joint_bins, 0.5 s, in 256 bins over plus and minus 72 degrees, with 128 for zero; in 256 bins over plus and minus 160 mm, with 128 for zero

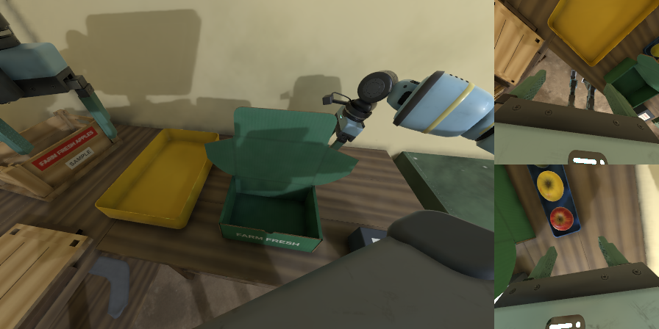R joints 115 74 -84 96 98 -81 -34, 511 -436 144, 15 21 -97, 82 -57 1, 79. L joints 132 32 -72 90 -76 115 -117, 501 172 342, 0 0 -100, 0 -100 0, 110. Torso joints 398. Base. Head -20 46. Camera 193 -28 504, 65 -24 -72, -34 -94 0

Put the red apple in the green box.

123 127 122 137 128 146 130 183 128 128 128 128 128 128 128 255 128 128 128 128 128 128
